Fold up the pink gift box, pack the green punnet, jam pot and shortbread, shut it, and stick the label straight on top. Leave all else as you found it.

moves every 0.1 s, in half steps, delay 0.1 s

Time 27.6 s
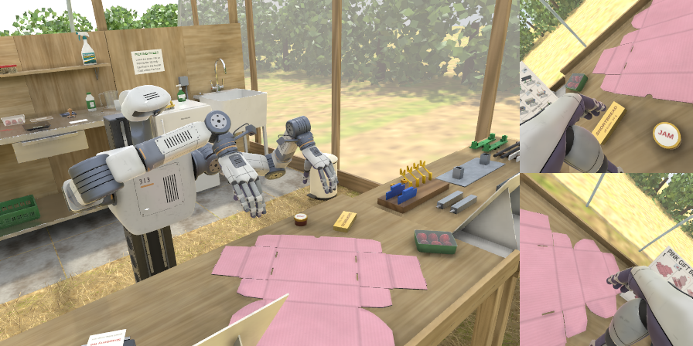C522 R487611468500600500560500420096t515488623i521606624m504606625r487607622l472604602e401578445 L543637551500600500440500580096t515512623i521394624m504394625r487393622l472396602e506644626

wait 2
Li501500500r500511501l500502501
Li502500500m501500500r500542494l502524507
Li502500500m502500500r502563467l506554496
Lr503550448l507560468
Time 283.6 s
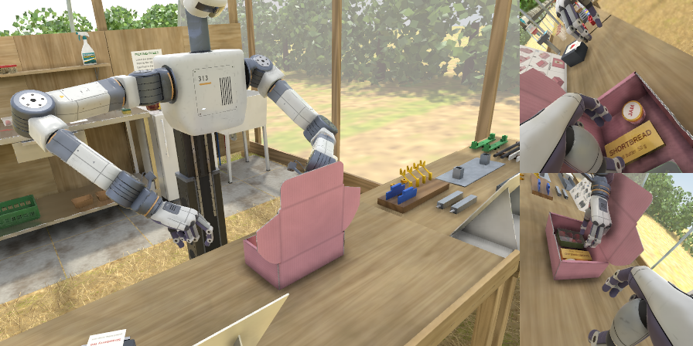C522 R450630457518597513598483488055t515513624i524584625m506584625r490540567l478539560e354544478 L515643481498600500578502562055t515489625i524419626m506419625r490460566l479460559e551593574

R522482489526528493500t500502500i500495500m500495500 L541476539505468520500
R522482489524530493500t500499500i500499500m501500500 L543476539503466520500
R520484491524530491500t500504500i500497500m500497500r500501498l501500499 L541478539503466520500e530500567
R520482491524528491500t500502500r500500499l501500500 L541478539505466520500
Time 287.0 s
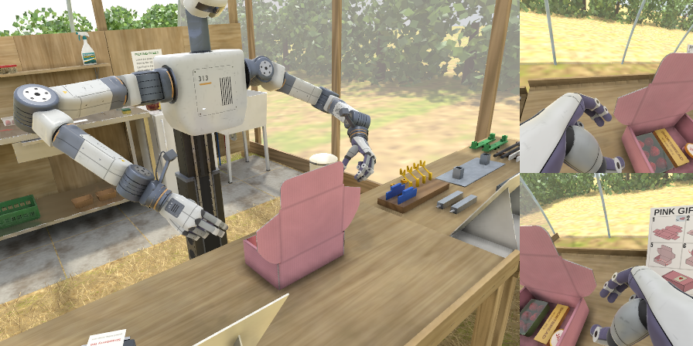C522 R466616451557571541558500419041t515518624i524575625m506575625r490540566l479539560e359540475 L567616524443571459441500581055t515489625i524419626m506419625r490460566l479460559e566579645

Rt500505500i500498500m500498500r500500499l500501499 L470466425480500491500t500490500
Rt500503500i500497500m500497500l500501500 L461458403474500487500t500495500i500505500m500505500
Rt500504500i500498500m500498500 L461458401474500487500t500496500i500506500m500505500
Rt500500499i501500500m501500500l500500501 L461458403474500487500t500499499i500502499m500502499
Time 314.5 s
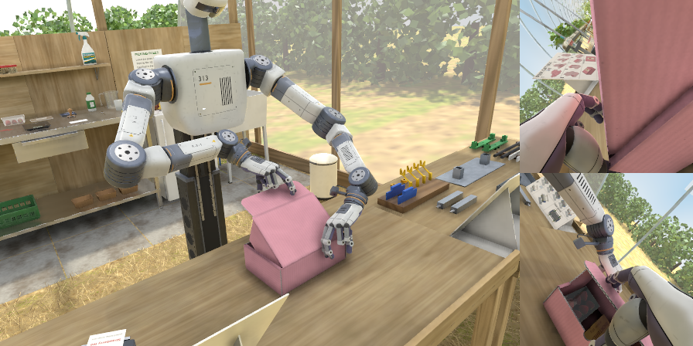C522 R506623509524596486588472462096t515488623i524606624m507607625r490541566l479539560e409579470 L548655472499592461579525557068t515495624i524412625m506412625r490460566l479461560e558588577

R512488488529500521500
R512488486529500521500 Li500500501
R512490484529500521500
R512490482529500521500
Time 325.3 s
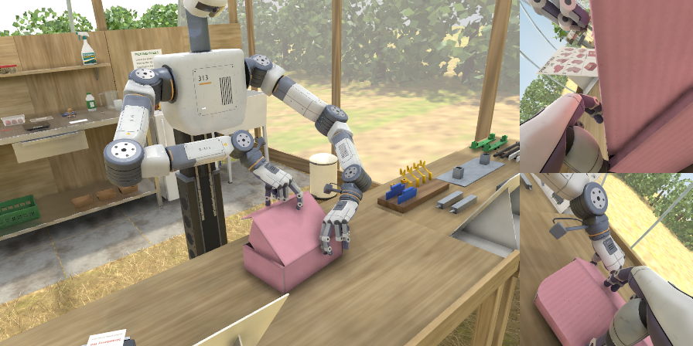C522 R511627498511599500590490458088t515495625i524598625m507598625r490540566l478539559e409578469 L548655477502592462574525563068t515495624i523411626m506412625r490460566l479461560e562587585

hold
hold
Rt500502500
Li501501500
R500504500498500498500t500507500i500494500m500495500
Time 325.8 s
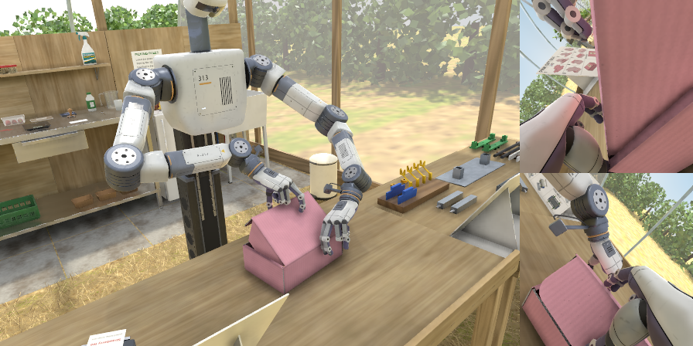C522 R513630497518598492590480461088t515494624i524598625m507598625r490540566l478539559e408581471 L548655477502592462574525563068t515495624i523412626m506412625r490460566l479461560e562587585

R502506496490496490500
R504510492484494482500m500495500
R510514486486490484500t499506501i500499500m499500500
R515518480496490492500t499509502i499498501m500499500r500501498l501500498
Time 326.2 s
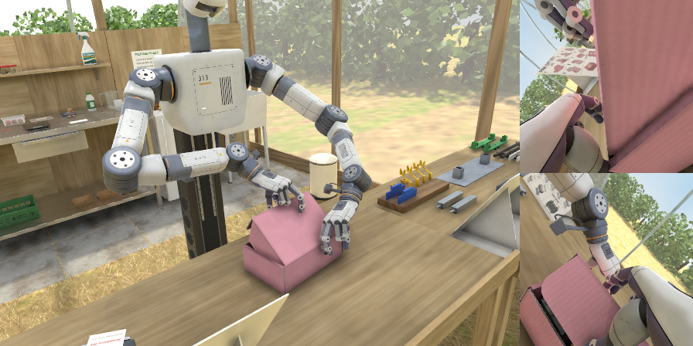C522 R513631496525596486589471465080t516497624i524593625m506593625r490540565l478539559e406583472 L548655477502592462574525563068t515495624i523412626m506412625r490460566l479461560e562587585

R523518473508492506500r500501498
R525518471516496516500t499511501i500496500m500496500r500500497l501500497e529464479
R517508482514498514500m500497500r500500497e528468483
R508502492l500501498
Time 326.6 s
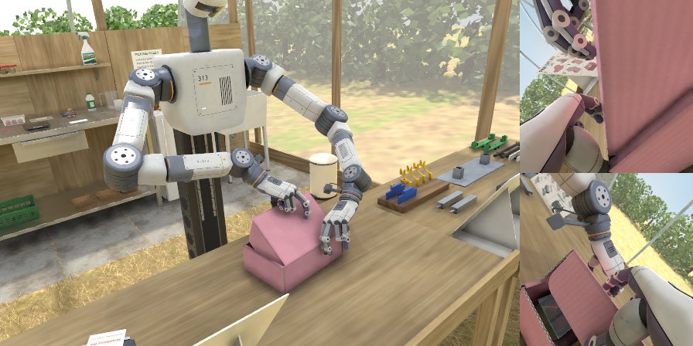C522 R517635492521597492592477468075t517501625i523590626m506591625r490540562l479539557e407581471 L548655477502592462574525563067t515495624i523412626m506412625r490460566l479461560e562587585

Rr500501498 Li501500500
Rt499508500i500497501m500499500l500501499
Rt499507500r500501498l500501498
R504502500502498504500t499504500i500497500m500501500
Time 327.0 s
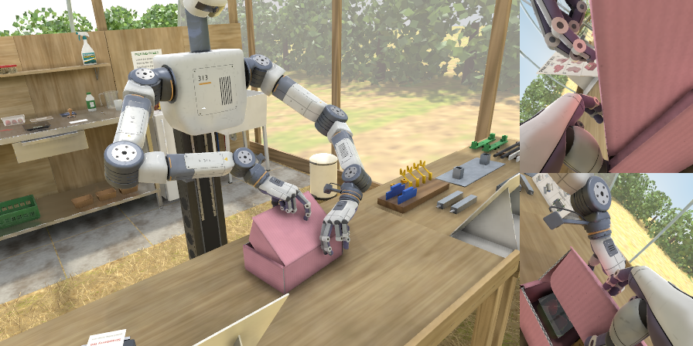C522 R517635491520598494592479468072t516502625i524591626m506589625r490541560l479540555e409579470 L548655477502592462574525563067t515495624i523412626m506412625r490460566l479461560e562587585

R506504500508498508500t499503500i500498500r499500500l501500500 Li501499499
R506506500510500510500t499502500i500499500r500500502l501499502
Rm500501500
R496512506496500498500t500503500r500500503l500499502
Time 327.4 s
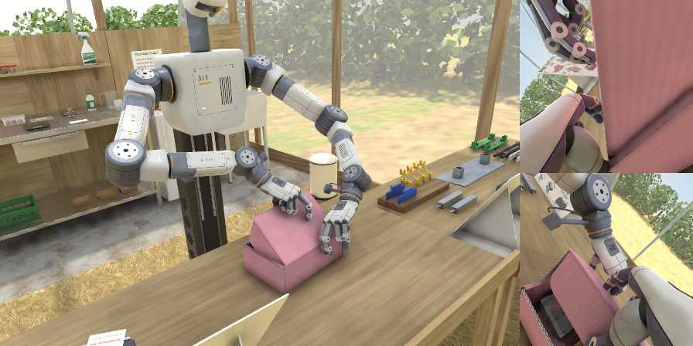C522 R518635491517599498593484467075t516500624i523591625m506590625r490541560l479540555e410578469 L548655477502592462574525563067t515495624i524413625m506412625r490460566l479461560e562587585

R486524514486498488500r500499502l500500502
R479536523480498483500m500501500r500499502l500500502 Li501499501
R479542527477500481500i501498500
R483534522482500485500t498503501r500500501
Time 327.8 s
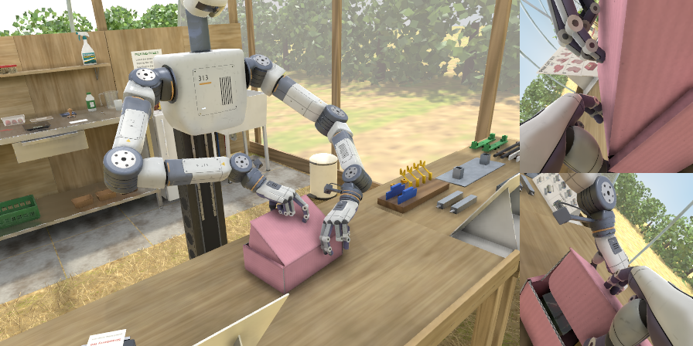C522 R515639494526596488591472469078t517500624i523595625m506592625r490540563l479540557e406583472 L548655477502592462574525563068t515495624i524412625m506412625r490460566l479461560e562587585

R490520514t498504501r500500501 Li501499500
R498508506t498506501i501493501m500497500
R500504502t498510500i500489501m500495499r500500498l500500499 Li499500500
Rm500495500l500500498 Li499501500
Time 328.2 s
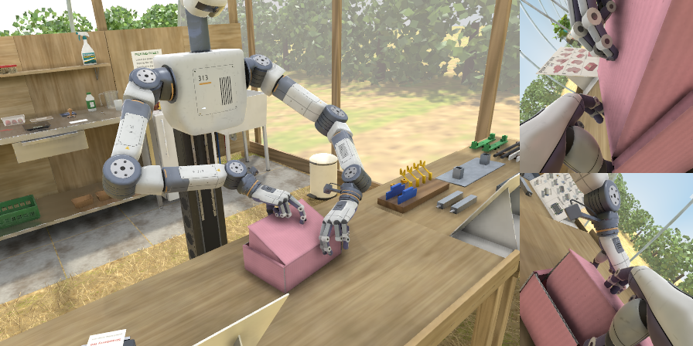C522 R514642495531593482589465471080t517499624i523595625m506593625r490540564l479540558e402590477 L548655477502592462574525563068t515495624i525411626m506412625r490460566l479461560e562587585

Rr500500497
Ri501492501r500501498l501501498
Rm500497500r500501498l501501498
R498504504t499504501i501493501m500498500r500501498
R496500510510498510500t499503500i501494501m500499500
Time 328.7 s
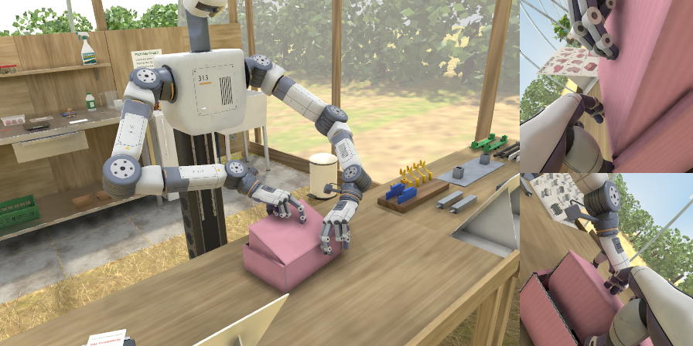C522 R514642495531593482589465471076t516502624i523595625m506592625r490541560l479540555e402590477 L548655477502592462574525563068t515495624i524412626m506412625r490460566l479461560e562587585

R494496518521496519500t499502500r500500501l500500501e521466475
R495494520525496525500l500499501e529456469
R494496518525496525500r500500502l500499502
R494500512527498525500i500496500r500500502
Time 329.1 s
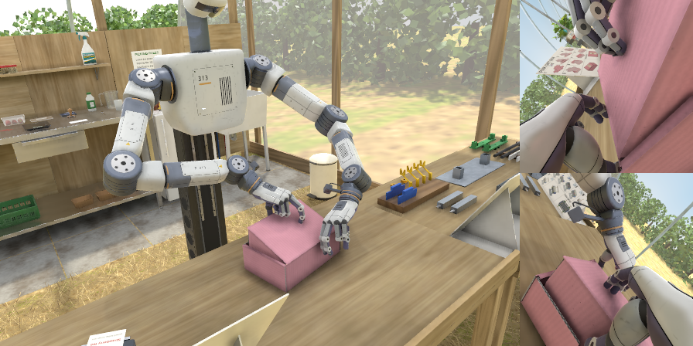C522 R513641498522597493592477469078t516501624i523594625m506593625r490541561l479540555e405585473 L548655477502592462574525563068t515495624i524412626m506412625r490460566l479461560e562587585

R494504508527498525500
R496510506527498525500t499501500i500499500r500500502l500500501
R496514504527500525500t500498500i500501500m501499500r500499503l500499503
R496520504523500521500t500498500
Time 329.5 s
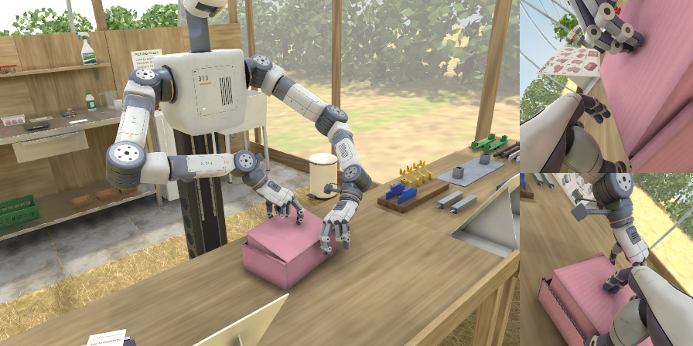C522 R511641501506599510595498468073t515504624i523590625m506594625r490541563l479540556e410579470 L548655477502592462574524563068t515495624i524412626m506412625r490460566l479461560e562587585

R496524504514500516500m501497500l500500502
R498520502508500508500m500497501r500500501
R498510500m500497501
R496494502
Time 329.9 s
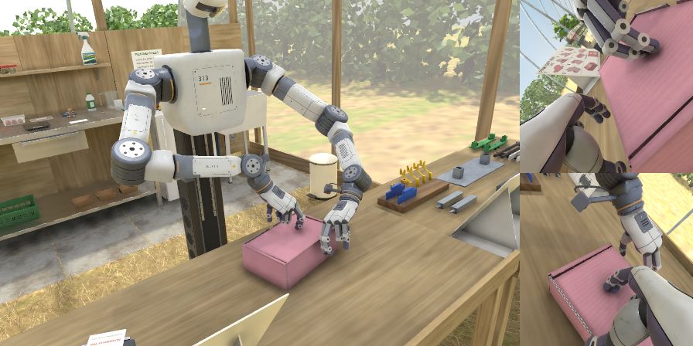C522 R511644502496598521594511468075t515502624i523592625m507593624r491540565l478539559e414577469 L548655477502592462574525563068t515495624i524412626m506412625r490460566l479461560e562587585

R496480502m500497501e502482492 L500500500
R500478500
R502486498m500501500
hold
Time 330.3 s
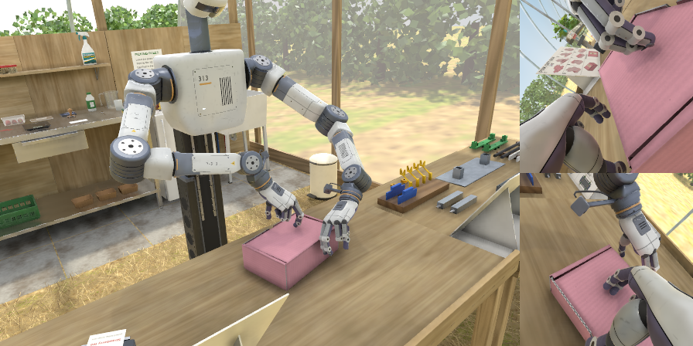C522 R510642502495598521594512468074t515502624i523592625m507590626r491540566l478539559e414575468 L548655477502592462574525563068t515495624i524412626m506412625r490460566l479461560e562587585

hold
hold
hold
R469492479490504490500t500505500i500494500m500495500 L507470520500494500500t500494500i500504500m500505500
R439484458481508481500t500512500i500487500m500488500 L511438540500488500500t500487500i500511500m500512500
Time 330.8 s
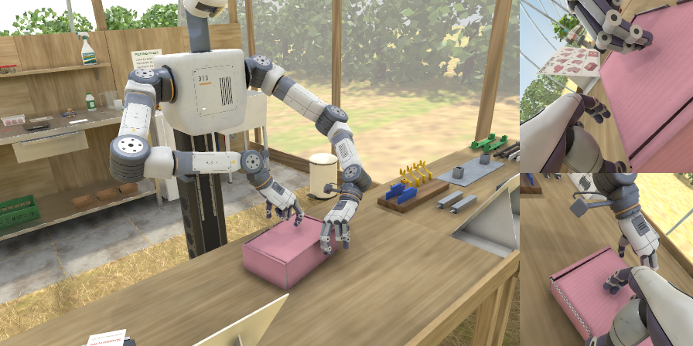C522 R510641502495597522594512468074t515502624i523592625m507592625r491540566l478539559e414574468 L548655477502592462574525563068t515495624i524412626m506412625r490460566l479461560e562587585

R417480448477512473500t500512500i500487500m500488500 L511422552504484500500t500487500i500511500m500512500e560432560
R419480450475512473500t500511500i500488500m500488500 L499430550510484502500t500489500i500512500m500512500e551424545
R421482450475510473500t500510500i500489500m500488500 L493446544518482506500t500491500i500512500m500513500e541422525
R423484448475510475500t500509500i500495500m500494500 L485460540528480509500t500491500i500511500m500506500e530428509
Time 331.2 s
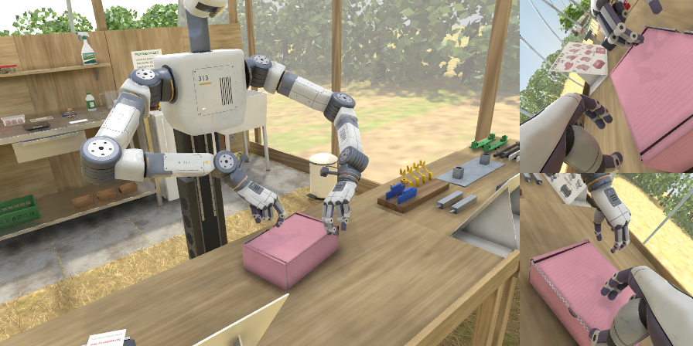C522 R497638492512599507592492461048t515514624i523577625m507578626r491540566l478539559e392575469 L550642486506593464567523570042t515481624i524424626m506425626r490460566l479461560e572576595

R422486446475512475500t500504500i500496500m500495500 L481466541532478509500t500492500i500506500m500506500
R420486446477512475500t500503500i500498500 L477466541534478509500t500497500i500503500
R418488446477514477500t500501500i500499500 L475464543534478509500t500501500i500502500m500502500
R420492444479516481500t500506499i500497500m500496499r499500499l501500499 L477468539532480509500t500496499i499504499m500503499r500500498l500500498
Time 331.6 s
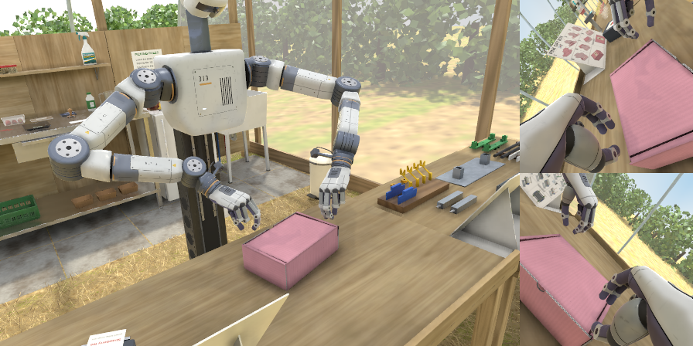C522 R482634480529595489585469458033t515522624i523570625m506570626r491540566l478539559e369573476 L546634495504599484556511582023t515472624i524434626m506435626r490460566l479461560e577562597

R422500438486520486500t500502499i500499500m500498499r499500500l501500500e435470534 L487480524522486507500t500498500i500501500m500500499r500499500l500500499
R420508432492524492500t500506499i500497500m500497499r500500499l500500499 L496494508510494504500i500499500
R420512428494528494500t500499500i500501500m500502500r500500501l500500501 Lm500499500r500500501l500500501
R418512430494528496500
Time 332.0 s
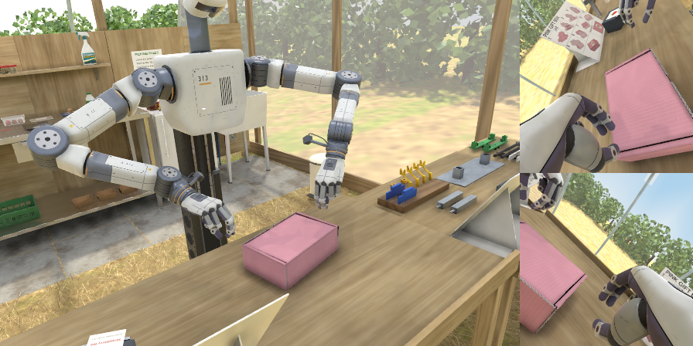C522 R466633468537590475575456451026t515526624i523568625m506567625r490540565l479539559e354567484 L543630501500600500547500588020t515471624i524436625m506436625r490460566l479461559e578558597

R418510432494528496500
R416510430496528496500
R418510430496528496500 L500500500
R420510430494526496500
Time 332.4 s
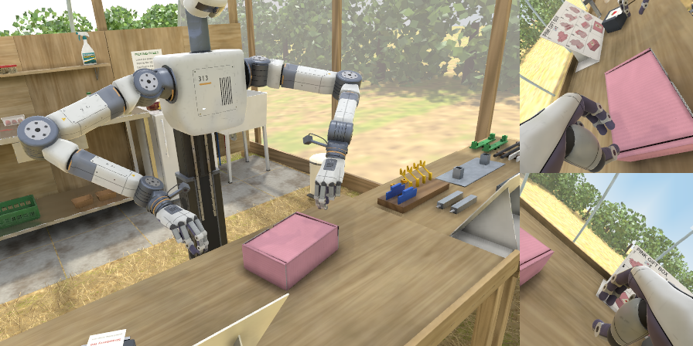C522 R449636453533587465563452439029t515525624i523569625m507569625r490540566l479539560e347562488 L543630501500600500547500588021t515471624i524435625m506435625r490460566l478461560e578558597

R420510430494528496500
R418510430494528496500
R418510430494528496500
R420510432494526496500
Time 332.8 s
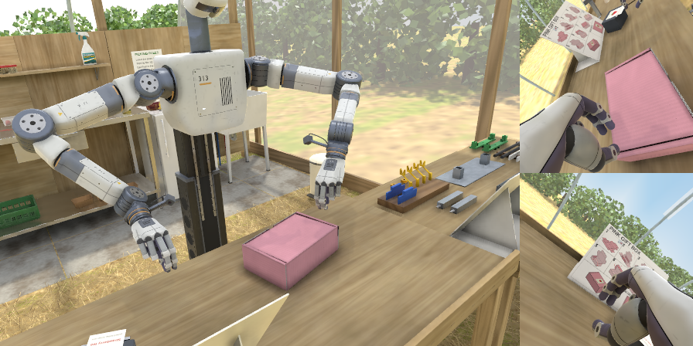C522 R433637438528585456548447430029t515525624i523569625m507569625r490540566l479539560e344557490 L543630501500600500547500588021t515471624i524435625m506435625r490460566l478461560e578558597

R418510430496528496500
R420510430496528496500
R420510430494528496500
R424510436494526498500e506502494
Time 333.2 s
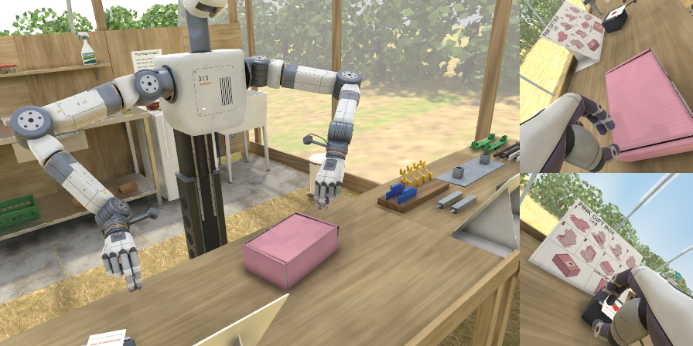C522 R416639424522583448533444424029t515525624i523569625m507569625r490540566l479539560e343556491 L543630501500600500547500588021t515471624i524435625m506435625r490460566l478461560e578558597

R449506459496518498500
R482500483
hold
hold
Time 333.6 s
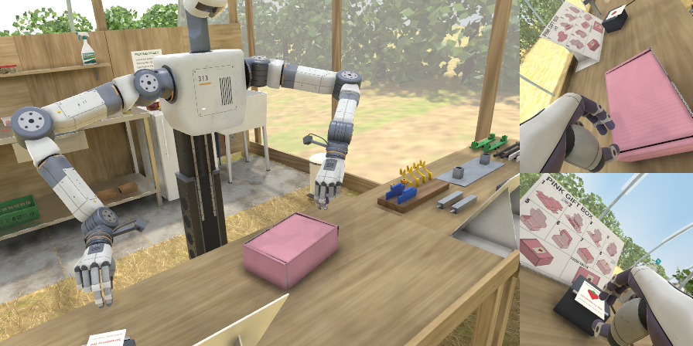C522 R406641414517581444522441422029t515525624i523569625m506569625r490540566l479539560e344556490 L543630501500600500547500588021t515471624i524435625m506435625r490460566l478461560e578558597

hold
hold
hold
L498500498
hold
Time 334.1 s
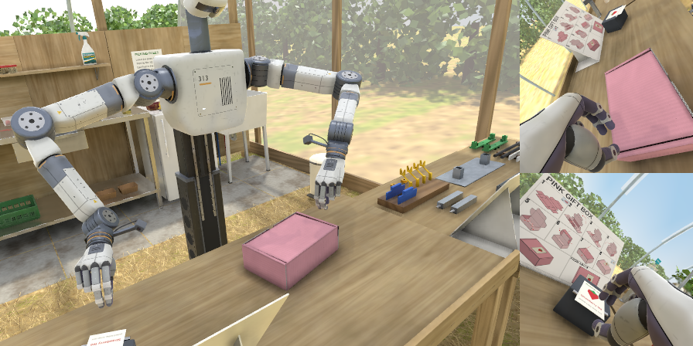C522 R406641414517581443522441422029t515525624i523569625m506569625r490540566l479539560e344556490 L543630501500600500547500588021t515471624i524435625m506435625r490460566l478461560e578558597

hold
hold
R500516494486500496500
R502530488470500493500
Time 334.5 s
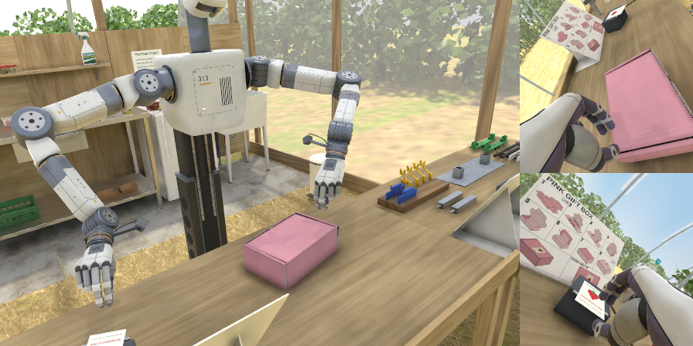C522 R406640414517580443522440423029t515525624i523569625m506569625r490540566l479539560e344556490 L542630501500600500547500588021t515471624i524435625m506435625r490460566l478461560e578558596

R502542486462500489500
R502540482462500489500
R503536476466500491500
R509528468470500491500
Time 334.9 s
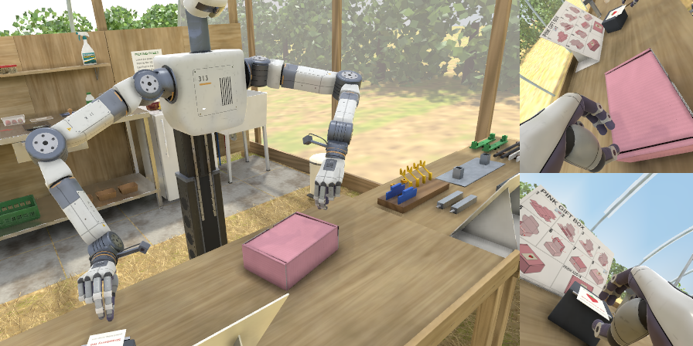C522 R406648410522562425517422440029t515525624i523569625m506569625r490540566l479539560e349570490 L542630501500600500547500588021t515471624i524435625m506435625r490460566l478461560e578558596

R511520458474500493500
R513516456480500495500
R507508468
R504504488496502498500
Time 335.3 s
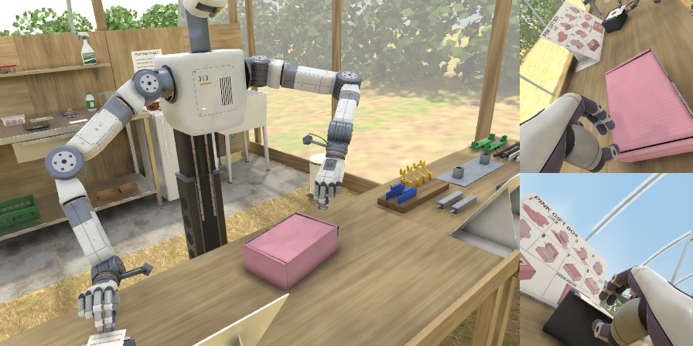C522 R409651402525548416513412454029t515525624i523569625m506569625r490540566l479539560e359584489 L542630501500600500547500588021t515471624i524435625m506435625r490460566l478461560e578558596

hold
hold
hold
Rt500503500i500496500m500496500
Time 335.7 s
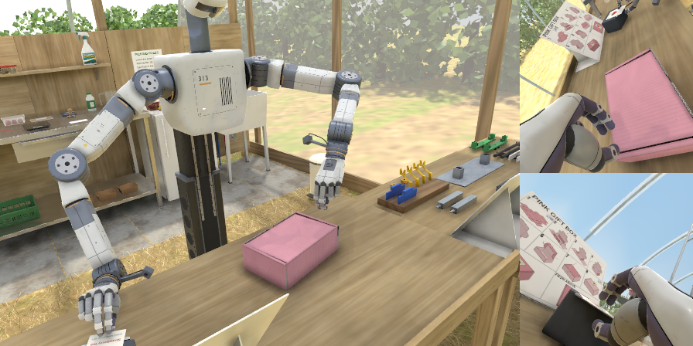C522 R409651401525547415513412455029t515525624i523569625m506569625r490540566l479539560e361586489 L542630501500600500547500588021t515471624i524435625m506435625r490460566l478461560e578558596

hold
Ri500496500m500496500
Rt500503500i500495500m500496500
Rm500496500
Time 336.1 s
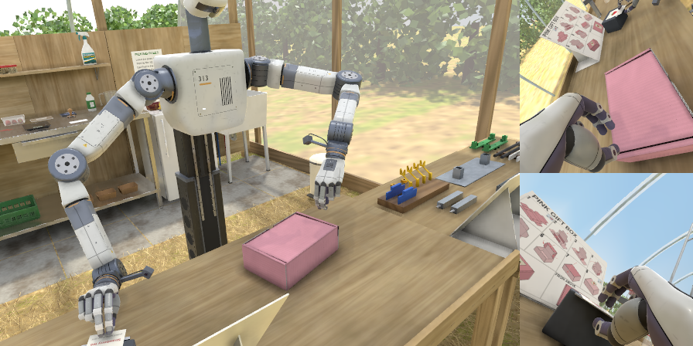C522 R409651401525547415513412455022t515528624i523565625m506565625r490540566l479539560e361586489 L542630501500600500547500588021t515471624i524435625m506435625r490460566l478461560e578558596

Ri500495500m500496500
Rt500503500i500495500m500496500
Ri500495500m500496500
Rt500503500i500495500m500496500
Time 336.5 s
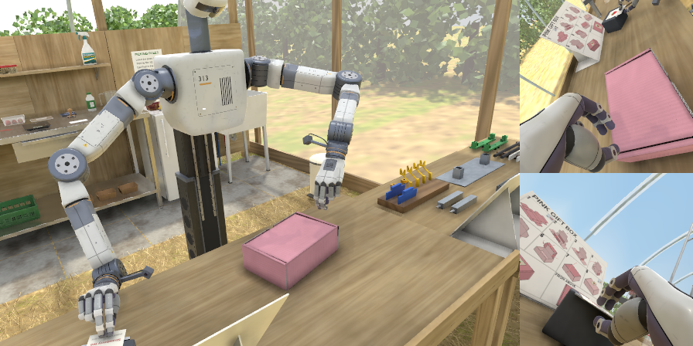C522 R409651401525547415513412455013t515531624i524559625m506560625r490540566l479539560e361586489 L542630501500600500547500588021t515471624i524435625m506435625r490460566l478461560e578558596

Rt499503500i500495500m500495500
Ri500495500m500495500
Rt500503500i500499499m500495500
Rt500503500i500500499m500498500
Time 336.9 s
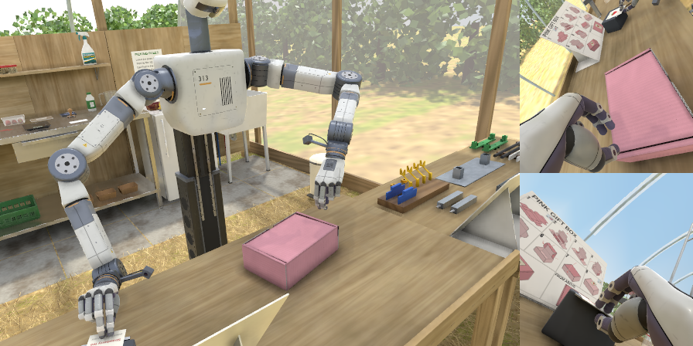C522 R409651401525547415513412455005t515534624i524554626m507554625r490540566l479539560e361586489 L542630501500600500547500588021t515471624i524435625m506435625r490460566l478461560e578558596

Rt500503501m500501500
Rt500503500
Rt500504500i500501500
Rt500505500
hold
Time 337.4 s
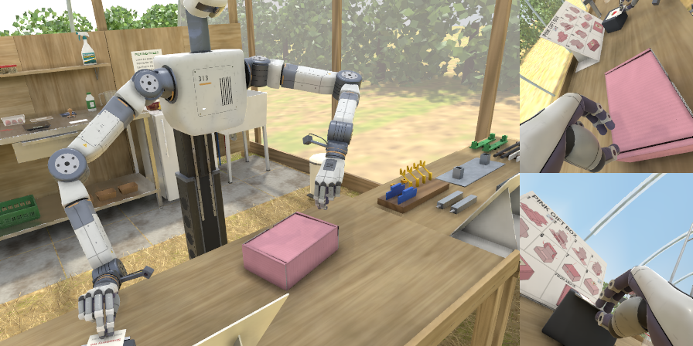C522 R409651401525547415513412455002t515538624i524555625m507555626r490540566l479539560e361586489 L542630501500600500547500588021t515471624i524435625m506435625r490460566l478461560e578558596

Rt500502499m500498499
Rt501505498i499497499m499496498r500500499l500500499
Rt501509496i499495498m499494497r500500497l501500497
R500498498t501511496i499495498m499493497
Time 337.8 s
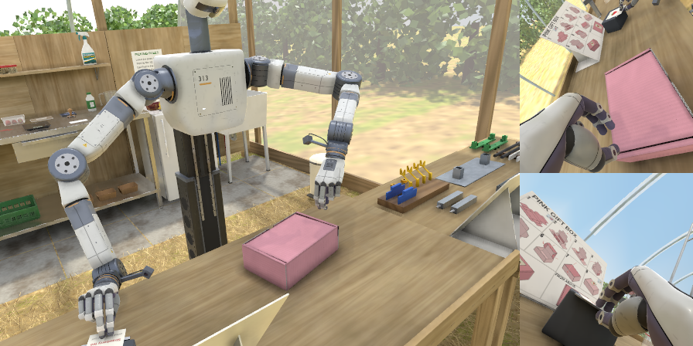C522 R409651401525547415513412455001t515540624i524555625m506555625r490540566l478539559e361586489 L542630501500600500547500588021t515471624i524435625m506435625r490460566l478461560e578558596

R498488504r500500497l501500497
R498474508t501509497r500500497l501500497
R496460516
R495450522i499496499r500500497l500500498
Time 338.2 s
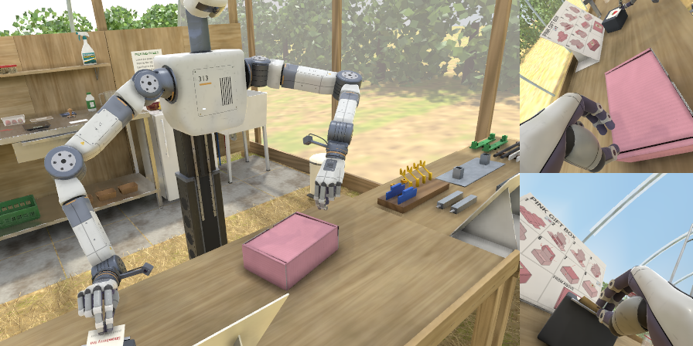C522 R409648402525547415513412455000t515542623i524554625m506553625r490540561l479539555e359584489 L543630501500600500547500588021t515471624i524435625m506435625r490460566l478461560e578558596

R495440522m500496498l500500498
R497434520r500501497l500500498
R500424512
R506422510500498500500i499495498r500501498l500501498
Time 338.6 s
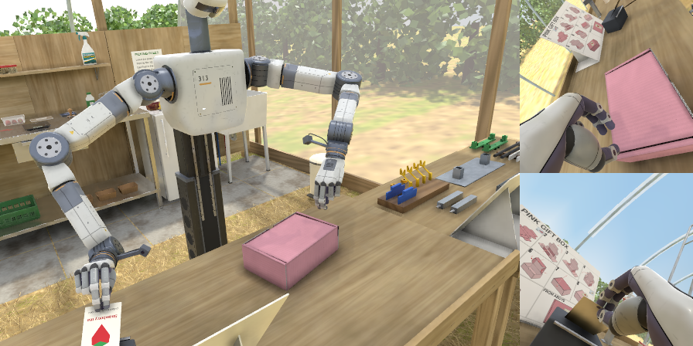C522 R408635406524547415513412455000t515542623i523554625m506553625r490540558l479540553e351574490 L542630501500600500547500588021t515471624i524435625m506435625r490460566l478461560e578558596

R535444527500492500500
R565474548500488500500
R584496562500486500500r500501499l500501499e510512496
R588498564500486500500e514516494
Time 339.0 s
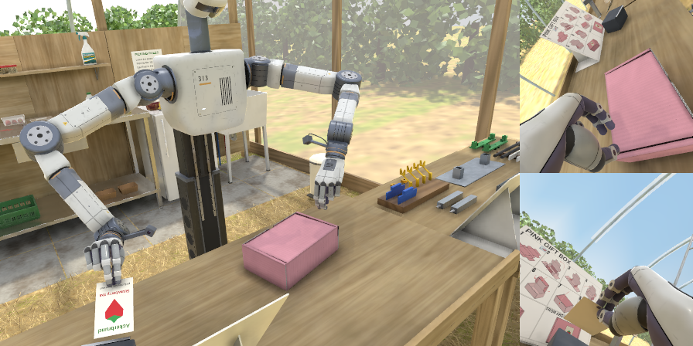C522 R416626413529547417515412455000t515542623i523554625m506553625r490541557l478540551e347566490 L542630501500600500547500588021t515471624i524435625m506435625r490460566l478461560e578558596

R590498566500484500500
R590498566500484500500t500507497r499502499l500501500
R588498566500484500500
R588498566500484500500
